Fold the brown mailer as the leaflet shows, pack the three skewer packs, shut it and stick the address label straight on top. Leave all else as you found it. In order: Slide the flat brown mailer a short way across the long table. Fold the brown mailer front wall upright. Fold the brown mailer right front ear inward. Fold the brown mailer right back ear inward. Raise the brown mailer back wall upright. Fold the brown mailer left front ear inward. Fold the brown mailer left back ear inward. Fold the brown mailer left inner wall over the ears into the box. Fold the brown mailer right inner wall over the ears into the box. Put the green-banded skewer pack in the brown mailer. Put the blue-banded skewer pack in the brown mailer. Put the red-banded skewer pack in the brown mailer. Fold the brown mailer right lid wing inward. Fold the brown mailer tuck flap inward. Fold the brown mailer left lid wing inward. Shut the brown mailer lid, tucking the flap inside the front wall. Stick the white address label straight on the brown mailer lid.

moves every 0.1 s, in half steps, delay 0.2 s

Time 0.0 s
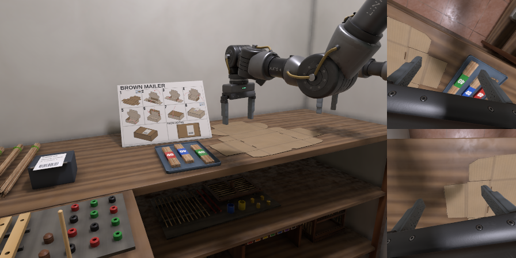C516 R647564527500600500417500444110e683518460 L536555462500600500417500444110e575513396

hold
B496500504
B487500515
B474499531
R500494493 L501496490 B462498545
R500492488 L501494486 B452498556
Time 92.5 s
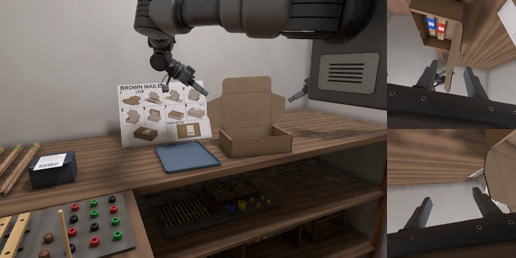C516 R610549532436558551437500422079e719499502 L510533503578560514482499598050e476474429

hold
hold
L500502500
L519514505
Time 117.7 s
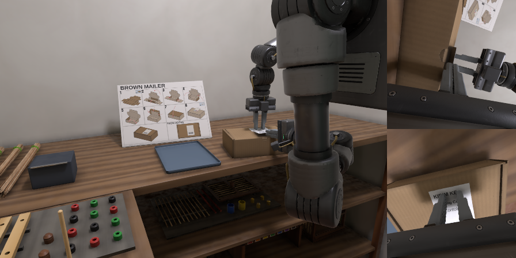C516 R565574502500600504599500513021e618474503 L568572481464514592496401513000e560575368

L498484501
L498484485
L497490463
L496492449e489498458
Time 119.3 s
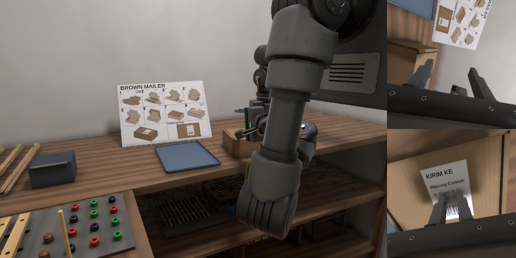C516 R567575492500600504599500513020e617474503 L534557470464514592495401513080e530573359

R510492441
R508514449
R501528474
R501524495
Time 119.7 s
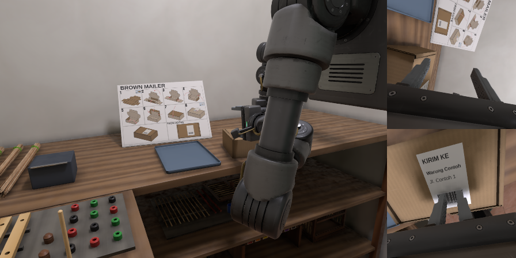C516 R568573484499600504599500513020e617472502 L534557470464514592495401513080e529573359

R501512502
hold
hold
hold
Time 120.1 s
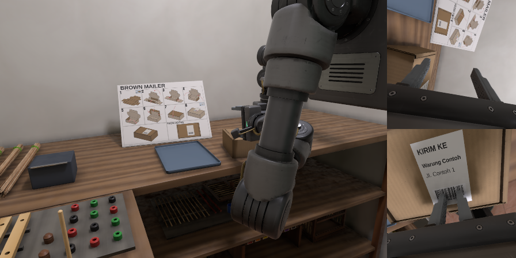C516 R568575482499600504599500513020e616475502 L534557470464514592495401513080e530573359

hold
hold
L499502503
L500502504
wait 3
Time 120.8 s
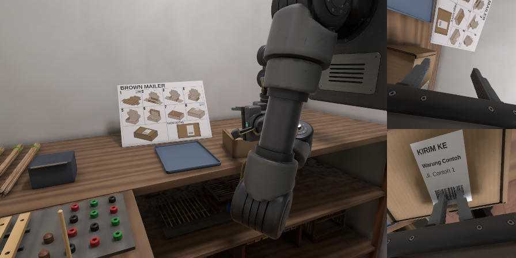C516 R568575482499600504599500513020e616475502 L534557470464514592495401513080e530573359

R510472506503500501500
R520434511507500500540
R546418524510502501540e540426514
R571432531510500501540
R588444540510500501540
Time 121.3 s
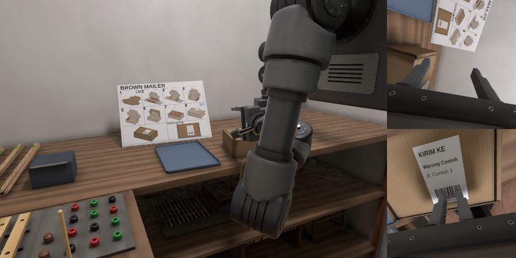C516 R570567484499600507599500513020e620466503 L534557471464514592495401513080e530573359

R590448543510500501540
R590452543510500501532
R584454537509500499500
R555470524
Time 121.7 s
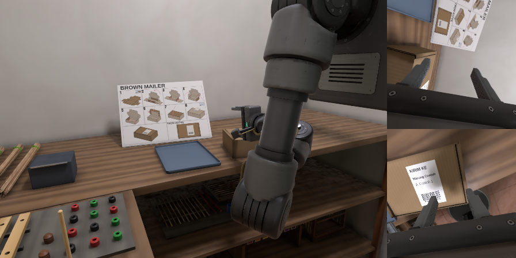C516 R585557491498599513599500513063e632458508 L534557470464514592495401513080e530573359

R523488508502500499500
hold
hold
R498500501
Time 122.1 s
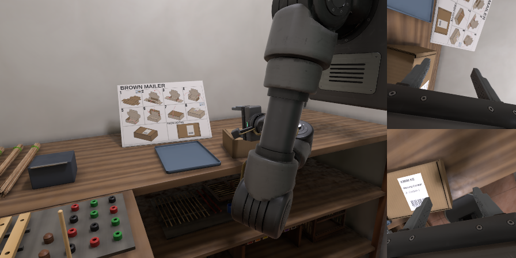C516 R597551496497599517599500513081e644453510 L534557470464514592495401513080e530573359

L491490496500502500500
L470476492497508499500
L451464487497514499500
L443460485497516499500
